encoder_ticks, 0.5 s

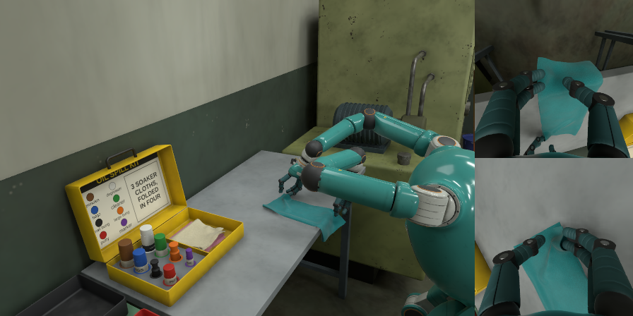R joints 127 48 -100 88 81 -52 -156, 658 -34 888, 48 17 -86, -51 -74 -43, 27, tips 0 -22 145, 12 22 146, -12 21 146. L joints 121 39 -79 117 89 -96 6, 399 19 879, 17 17 -97, 13 97 20, 27, tips 0 22 146, 12 -22 147, -12 -22 147. Torso joints 384. Base. Camera 11 1312 1643, 51 -78 -37, -84 -53 -6
3492,2594,914,3055,2967,1451,271,27,0,-22,145,12,22,146,-12,21,146,3420,2488,1147,3384,3063,955,2116,27,0,22,146,12,-22,147,-12,-22,147,384,0,0,2048

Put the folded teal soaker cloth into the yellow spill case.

3545,2641,913,3087,3005,1431,300,34,0,-25,145,12,25,146,-12,24,146,3473,2495,1184,3360,3097,932,2061,34,0,25,146,12,-24,147,-12,-25,147,380,0,0,2048
